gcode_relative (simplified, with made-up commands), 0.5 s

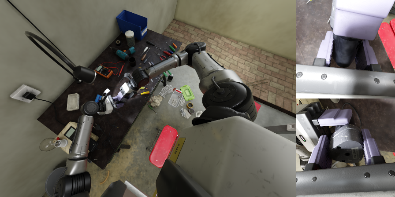R 433 -164 121, 36 66 -67, -31 -59 -75, 51. L 449 -134 88, -38 -71 -59, -88 47 0, 39. Camera 189 -48 681, 19 -31 -93, -86 -51 0

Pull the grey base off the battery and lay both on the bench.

T1 G91 G1 X-9.9 Y-19.1 Z20.0 A0.0 B0.0 C0.0 S41.0
T2 G91 G1 X0.0 Y0.0 Z0.0 A0.0 B0.0 C0.0 S0.5
